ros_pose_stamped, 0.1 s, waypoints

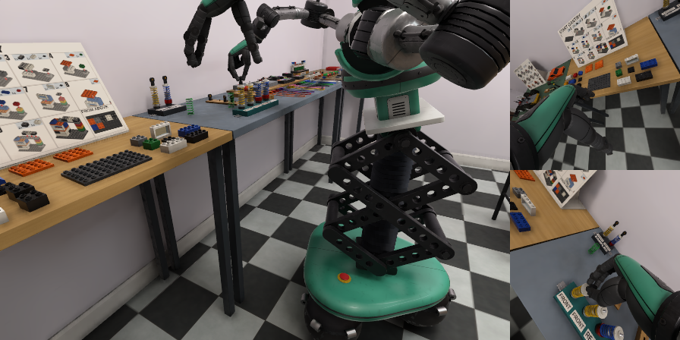R 516 -49 936, -1 1 -100, 98 18 0, 3, tips 15 36 124, 24 54 125, 6 55 125, -10 41 57, -22 41 52. L 361 431 1021, -1 -1 -100, -98 -19 1, 96, tips 15 12 123, 21 -106 124, 4 -106 125, -13 -107 122, -28 -104 102. Base. Camera 139 951 1042, 29 -87 -41, -95 -30 -3
right_pose: {position: {x: 0.5163, y: -0.0492, z: 0.9362}, orientation: {x: -0.641, y: -0.767, z: -0.001, w: 0.004}}
right_gripper: {position: 0.0032}
right_thumb: {thumb_x: 0.0146, thumb_y: 0.0361, thumb_z: 0.1240}
right_index: {index_x: 0.0239, index_y: 0.0535, index_z: 0.1254}
right_middle: {middle_x: 0.0059, middle_y: 0.0551, middle_z: 0.1250}
right_ring: {ring_x: -0.0096, ring_y: 0.0409, ring_z: 0.0573}
right_little: {little_x: -0.0216, little_y: 0.0406, little_z: 0.0520}
left_pose: {position: {x: 0.3613, y: 0.4312, z: 1.0212}, orientation: {x: 0.773, y: -0.635, z: -0.002, w: 0.007}}
left_gripper: {position: 0.0960}
left_thumb: {thumb_x: 0.0151, thumb_y: 0.0120, thumb_z: 0.1231}
left_index: {index_x: 0.0211, index_y: -0.1057, index_z: 0.1242}
left_middle: {middle_x: 0.0040, middle_y: -0.1062, middle_z: 0.1253}
left_ring: {ring_x: -0.0125, ring_y: -0.1069, ring_z: 0.1216}
left_little: {little_x: -0.0281, little_y: -0.1044, little_z: 0.1022}
base: {forward: 0.0000, left: 0.0000, turn_left: 0.000}

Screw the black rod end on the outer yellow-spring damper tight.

right_pose: {position: {x: 0.5174, y: -0.0494, z: 0.9363}, orientation: {x: -0.869, y: -0.496, z: 0.001, w: 0.001}}
right_gripper: {position: 0.0000}
right_thumb: {thumb_x: 0.0167, thumb_y: 0.0508, thumb_z: 0.1186}
right_index: {index_x: 0.0223, index_y: 0.0464, index_z: 0.1226}
right_middle: {middle_x: 0.0055, middle_y: 0.0483, middle_z: 0.1220}
right_ring: {ring_x: -0.0105, ring_y: 0.0423, ring_z: 0.0560}
right_little: {little_x: -0.0216, little_y: 0.0418, little_z: 0.0508}
left_pose: {position: {x: 0.3614, y: 0.4316, z: 1.0211}, orientation: {x: 0.770, y: -0.638, z: 0.001, w: 0.005}}
base: {forward: -0.0004, left: 0.0005, turn_left: 0.000}
